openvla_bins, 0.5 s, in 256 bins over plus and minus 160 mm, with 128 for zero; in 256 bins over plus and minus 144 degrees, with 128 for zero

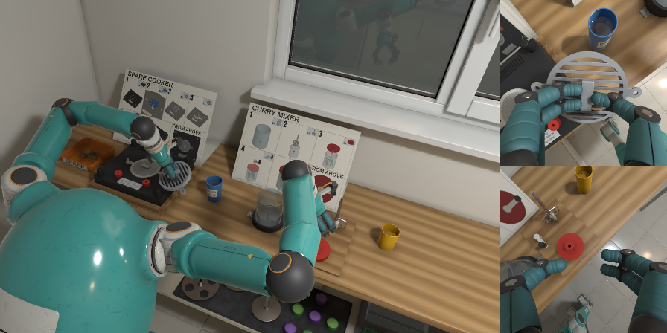R 201 158 1166, 38 59 71, 39 60 -70, 45, tips 0 -32 130, 12 31 131, -12 30 131. L -258 25 1400, 25 59 77, 43 64 -64, 10, tips 0 18 129, 12 -9 130, -12 -9 131. Base. Camera 1043, 6 -78 -63

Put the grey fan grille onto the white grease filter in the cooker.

128 128 128 128 128 128 91 128 128 128 128 128 128 128 128 128 54 97 174 118 103 116 0 128 128 128 128 128 128 128 128 128 128 128 128
